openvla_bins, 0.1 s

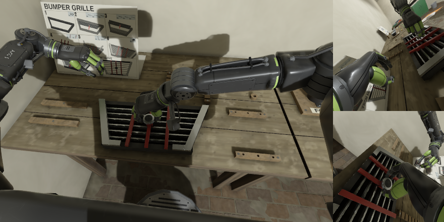R -64 27 557, -1 46 89, -100 -7 2, 35, tips 15 21 124, 24 71 125, 6 72 125, -10 43 56, -22 41 51. L -281 -154 626, 43 49 76, -90 29 32, 24, tips 15 -27 124, 24 -66 126, 6 -66 125, -10 -40 66, -21 -39 60. Base. Head 6 55. Camera 544, 0 -57 -82

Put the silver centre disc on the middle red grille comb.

128 129 130 127 128 128 54 128 128 128 128 128 128 128 128 128 128 128 128 128 128 128 128 128 128 128 128 128 64 128 128 128 128 128 128 128 128 128 128 128 128 128 128 128 128 128 128 128 128
